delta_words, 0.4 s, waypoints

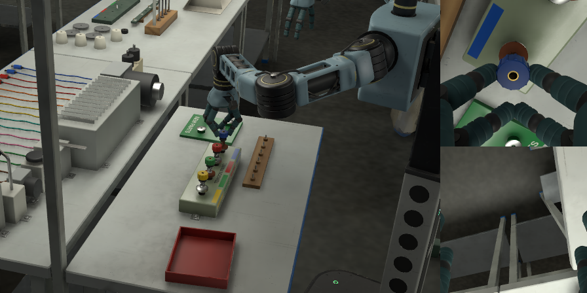R 303 696 2149, 0 100 0, -48 0 -88, 112, tips 19 -66 131, 19 66 131, -19 66 131, -19 -66 131. L 53 876 1739, 0 100 0, -94 0 -33, 22, tips 19 18 131, 19 -19 131, -19 -5 127, -19 7 127. Base. Camera 981, 3 47 88, 100 -6 0

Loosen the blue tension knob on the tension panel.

R right 0 L left 12 near 14 ccw 60 close 15t500487496i500520492m500507497r500493497 B500500500
